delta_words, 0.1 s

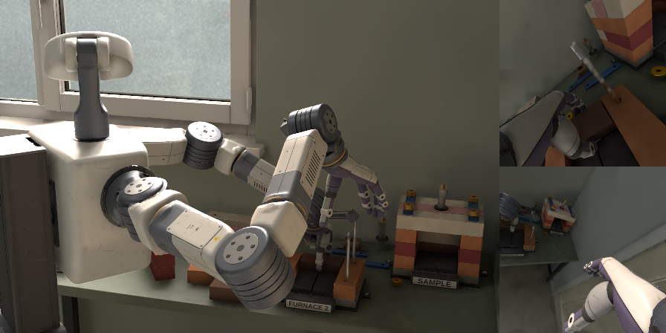R 194 523 1356, 0 100 0, 85 0 53, 96, tips 15 -12 123, 21 106 124, 4 106 125, -13 107 122, -28 104 102. L 197 833 1828, -1 100 1, -27 1 -96, 63, tips 15 -8 124, 24 -85 126, 7 -86 126, -10 -41 64, -22 -40 57. Base. Camera 896, 0 30 95, 100 0 0

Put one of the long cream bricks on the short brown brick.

R right 0t500500500 L up 12 close 1t500499500i500500500m500500500r500500500l500500501 B500500500
